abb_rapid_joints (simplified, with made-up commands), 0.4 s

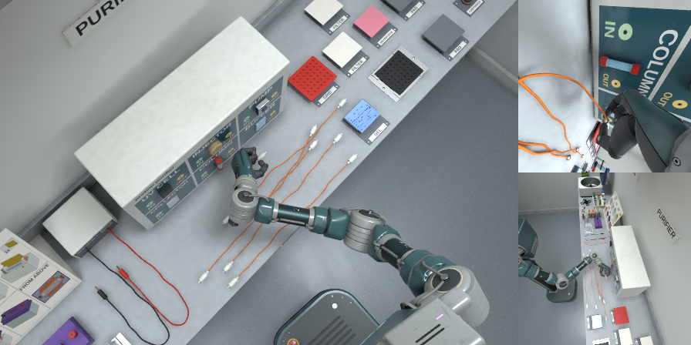R joints 36 7 -44 76 -30 -92 6, 623 -145 76, -1 -84 -54, 99 8 -13, 3, tips 18 34 106, 19 58 108, 6 45 62, -10 43 55, -22 42 50. Torso joints 796. Base. Camera 292 161 1483, 20 -19 -96, -66 -76 1
MoveAbsJ [35.9,7.4,-44.1,76.1,-30.1,-91.7,6.2], v10, fine, tool0;
g_MoveTo 2.5;
Set_thumb [17.6,34.2,106.4];
Set_index [18.5,58.2,108.4];
Set_middle [6.1,45.3,61.7];
Set_ring [-10.1,43.0,55.1];
Set_little [-22.1,42.4,50.1];
Set_torso [795.6];
Set_base [0.0,0.0,0.0];

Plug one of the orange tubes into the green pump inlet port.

MoveAbsJ [33.9,20.0,-48.3,101.9,-18.3,-95.1,-19.7], v300, fine, tool0;
g_MoveTo 0.0;
Set_thumb [20.7,58.3,89.4];
Set_index [23.8,35.2,90.4];
Set_middle [6.1,45.3,62.7];
Set_ring [-10.2,43.1,54.9];
Set_little [-21.7,42.3,49.6];
Set_base [0.2,0.0,0.0];
